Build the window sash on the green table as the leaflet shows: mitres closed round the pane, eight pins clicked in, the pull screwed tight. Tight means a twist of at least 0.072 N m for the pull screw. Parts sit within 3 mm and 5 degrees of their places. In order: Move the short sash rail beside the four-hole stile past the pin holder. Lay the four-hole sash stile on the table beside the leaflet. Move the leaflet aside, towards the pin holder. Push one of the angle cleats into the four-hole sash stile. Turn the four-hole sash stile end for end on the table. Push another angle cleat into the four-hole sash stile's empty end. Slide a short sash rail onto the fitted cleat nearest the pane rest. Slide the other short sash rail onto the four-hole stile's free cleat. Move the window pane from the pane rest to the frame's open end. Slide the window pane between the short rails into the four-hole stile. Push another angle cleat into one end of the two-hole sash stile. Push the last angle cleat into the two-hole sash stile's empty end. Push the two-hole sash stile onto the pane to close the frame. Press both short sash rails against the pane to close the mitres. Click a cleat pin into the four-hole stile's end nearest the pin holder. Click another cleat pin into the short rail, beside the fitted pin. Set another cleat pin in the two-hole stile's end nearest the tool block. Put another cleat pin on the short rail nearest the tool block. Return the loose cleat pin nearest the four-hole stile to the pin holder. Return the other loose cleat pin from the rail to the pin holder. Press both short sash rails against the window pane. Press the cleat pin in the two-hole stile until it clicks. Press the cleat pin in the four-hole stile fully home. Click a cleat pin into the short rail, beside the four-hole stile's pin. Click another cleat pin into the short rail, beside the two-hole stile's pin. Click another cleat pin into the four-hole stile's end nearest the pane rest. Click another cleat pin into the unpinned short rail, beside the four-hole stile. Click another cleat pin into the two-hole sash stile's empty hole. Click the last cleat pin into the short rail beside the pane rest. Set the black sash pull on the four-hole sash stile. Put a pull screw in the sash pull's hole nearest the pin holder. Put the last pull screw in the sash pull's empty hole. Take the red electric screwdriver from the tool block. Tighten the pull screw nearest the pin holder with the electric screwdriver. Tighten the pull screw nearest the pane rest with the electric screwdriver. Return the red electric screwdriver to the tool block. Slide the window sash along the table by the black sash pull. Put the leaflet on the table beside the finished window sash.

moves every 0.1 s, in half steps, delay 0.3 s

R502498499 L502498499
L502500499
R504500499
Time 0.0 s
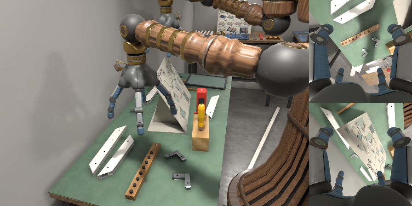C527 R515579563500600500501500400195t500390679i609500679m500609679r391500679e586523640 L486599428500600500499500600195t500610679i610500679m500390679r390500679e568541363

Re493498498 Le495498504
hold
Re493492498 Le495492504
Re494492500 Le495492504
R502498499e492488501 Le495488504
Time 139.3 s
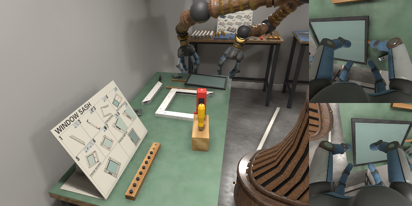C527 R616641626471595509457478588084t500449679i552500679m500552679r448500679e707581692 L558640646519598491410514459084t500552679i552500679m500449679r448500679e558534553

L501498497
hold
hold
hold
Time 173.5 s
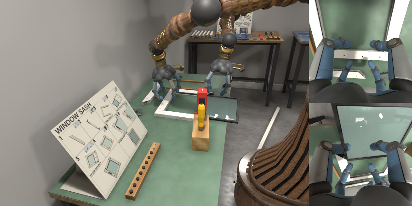C527 R586642557478597491413476457083t500449679i552500679m500552679r448500679e631552663 L514642557521598500543491410083t500551679i552500679m500449679r448500679e550524475

R566500427515502505500e473512399
R551500444510500505500e483510419
R537498462508500503500
R519498484
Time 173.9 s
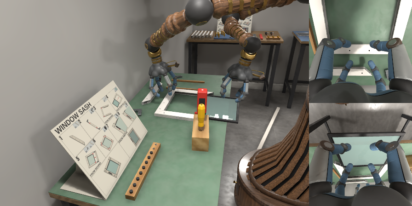C527 R602642539473596505413478456083t500449679i552500679m500552679r448500679e621555640 L511642565522597493543484411083t500551679i552500679m500449679r448500679e546525492

hold
R503500501500500500500
hold
hold
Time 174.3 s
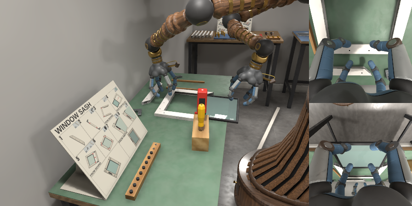C527 R608642532471595510413478455083t500449679i552500679m500552679r448500679e619557627 L511642565521597493543485411083t500551679i552500679m500449679r448500679e546525492

R503498501
hold
hold
R498520501 L506522504500502500500
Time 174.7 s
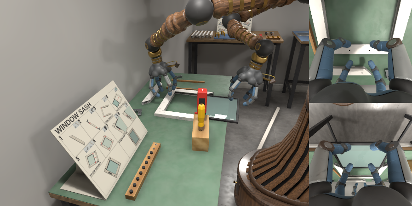C527 R608642532471595510413478455083t500449679i552500679m500552679r448500679e619557626 L511642565521597493543485411083t500551679i552500679m500449679r448500679e546525492

R494542500 L507546506
R492550501e507518497 L509554505498500501500
R493544503e506512500 L507546502498500501500
R493532505499498503500 L511530500
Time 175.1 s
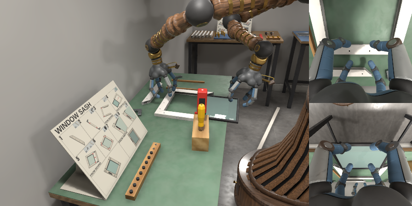C527 R607645532471595510413478455083t500449679i552500679m500552679r448500679e619558626 L511646565521597493542485411083t500551679i552500679m500449679r448500679e547527492

R491520506 L512510497
R487508505 L512500497
R483500507
R476498509i500501500
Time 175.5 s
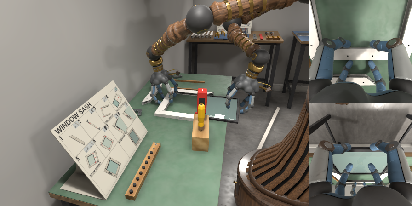C527 R605654532470595510414478454083t500449679i552500679m500552679r448500679e621562626 L512655566522597492542484411083t500551679i552500679m500449679r448500679e548534495

R471500514
R467498515500500500500e495488510 L503498501r501501500
R466498513e495486509
R465498514e497490510 Lm501501500
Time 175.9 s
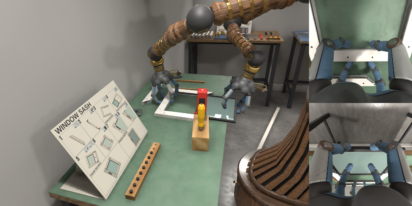C527 R600655534470595510414478455084t500448679i552499679m500552679r448500679e621562627 L513655565521597492542484411084t500551679i552500679m500448679r448499679e548534495

R465498514e498490512
R465498516e497492510
R465498516i499502500e497492510
R465498516t500501501e498492507
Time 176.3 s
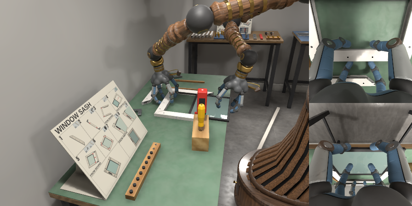C527 R592655537471595510414478454084t500448679i552499679m500552679r448500679e620559629 L513655565521597492542484411084t500551679i552500679m500448679r448500679e548534495

R461500515e498492507
R463498515e498492505
R463498515e498494505
R461500515e498494505
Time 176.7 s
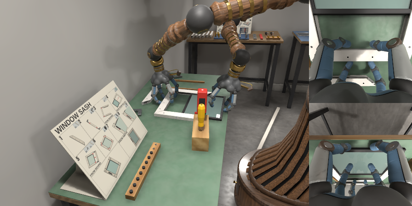C527 R584655540471595510414478455084t500448679i552500679m500552679r448500679e620557631 L513655565521597492542484411084t500551679i552500679m500448679r448500679e548534495

R461500515i500499500e498492505 Lr500501499
R462498517t500500499
R463498516
R465498514t500500499
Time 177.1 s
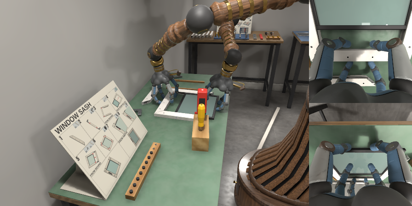C527 R575654543471595510414479454083t500449679i552501679m500552679r448500679e619555632 L513655565521597492542484411084t500551679i552500679m500448679r448500679e548534494

R468498512
R482498509 Lr501500500
hold
hold
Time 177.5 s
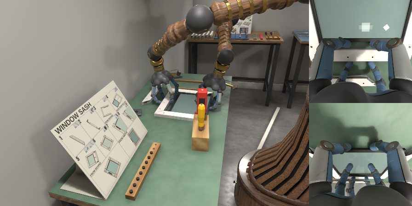C527 R566655546471595510414478455084t500448679i552500679m500552679r448500679e619554633 L513655565521597492542484411084t500551679i552500679m500448679r448500678e548534494

Lr501500501
R501498502
R496498501
R493498503t500500501
R491498506
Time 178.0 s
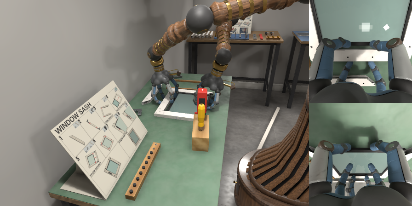C527 R565655547471595510414478454084t500448678i552500679m500552679r448500679e619554633 L513655565521597492542484411084t500551679i552500679m500448679r448500679e548534494

R491498506e497494497
R491498504
R491498504
R491498506
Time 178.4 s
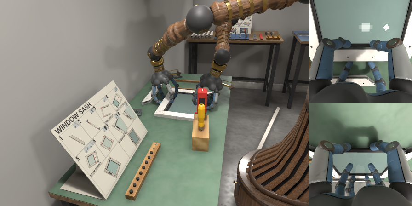C527 R563654548471595510414478455084t500448679i552500679m500552679r448500679e619554633 L513655565521597492542484411084t500551679i552500679m500448679r448500679e548534494

R491498506t500500499 Lr500500499
R491500506
R493498503
R496498501t500501500 Lm500501499
